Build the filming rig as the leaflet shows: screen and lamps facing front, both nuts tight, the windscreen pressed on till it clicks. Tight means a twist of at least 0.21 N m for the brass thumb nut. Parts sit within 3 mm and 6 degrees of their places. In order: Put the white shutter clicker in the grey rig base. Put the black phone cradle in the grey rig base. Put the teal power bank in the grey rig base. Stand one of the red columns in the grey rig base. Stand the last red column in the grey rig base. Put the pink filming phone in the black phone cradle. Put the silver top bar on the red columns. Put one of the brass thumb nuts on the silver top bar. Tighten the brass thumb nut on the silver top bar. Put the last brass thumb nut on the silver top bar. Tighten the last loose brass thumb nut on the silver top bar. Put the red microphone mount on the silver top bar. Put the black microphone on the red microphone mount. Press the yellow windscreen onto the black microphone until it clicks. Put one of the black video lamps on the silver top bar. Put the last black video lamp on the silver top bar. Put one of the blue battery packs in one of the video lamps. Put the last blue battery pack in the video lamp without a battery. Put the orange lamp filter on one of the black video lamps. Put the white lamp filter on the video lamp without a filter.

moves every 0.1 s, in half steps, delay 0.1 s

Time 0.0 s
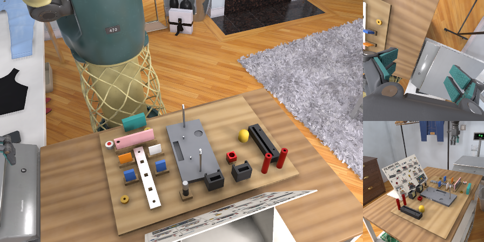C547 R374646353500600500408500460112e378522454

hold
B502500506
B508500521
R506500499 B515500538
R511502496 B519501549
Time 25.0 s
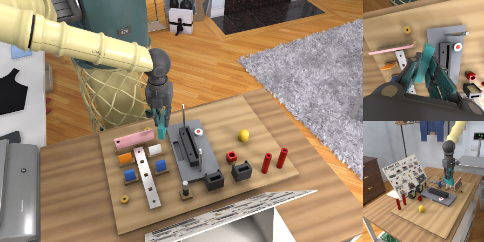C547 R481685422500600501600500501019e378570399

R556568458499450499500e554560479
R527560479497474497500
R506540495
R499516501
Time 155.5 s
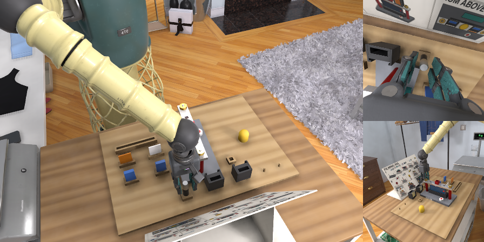C547 R495705373500600500403500474036e407571404

R500530500
R500514500
R501504501500500500464
R500498500
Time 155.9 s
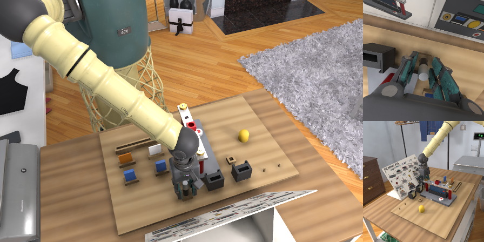C547 R495709372500600500403500475036e408574403

hold
hold
R501496501
R501482501
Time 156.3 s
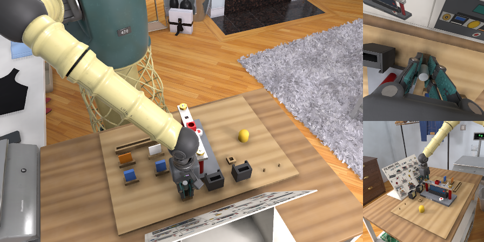C547 R495709372500600501403500475016e408574403

R501466501
R500446503
R501428513e477458513
R504406534e475442523
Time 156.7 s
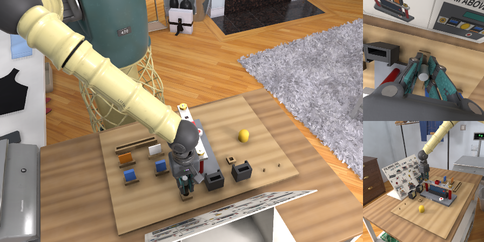C547 R496698373500600500403501474016e405567405

R506398558e480428534
R512404583e486424542
R515416599e495428545
R515430610e500432548
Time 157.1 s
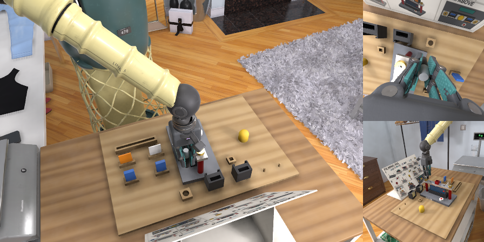C547 R497680387501600500403501474016e402555411

R514442616e506438548
R514456616e511446546
R515472607e517458541
R512494580e520476528
